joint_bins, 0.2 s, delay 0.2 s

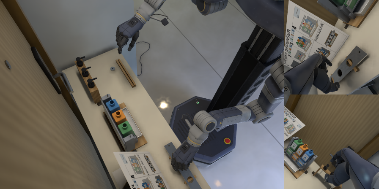R joints 95 77 -86 127 61 -41 23, 458 -270 302, 41 11 -90, 87 24 43, 26, tips 15 18 124, 16 75 125, 6 43 74, -10 40 66, -21 39 60. L joints -15 -1 5 106 -28 -71 3, 452 233 55, 1 42 -91, -100 1 -1, 38, tips 15 -10 124, 15 -83 125, 7 -44 74, -10 -40 66, -21 -39 60. Torso joints 630. Base. Camera 707 345 1058, -23 -44 -87, -87 49 -1

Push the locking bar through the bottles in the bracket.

128 128 128 128 128 128 128 69 128 128 128 128 128 128 128 128 128 128 128 128 128 128 128 128 127 128 126 128 130 129 101 128 128 128 128 128 128 128 128 128 128 128 128 128 128 128 128 128 128 128
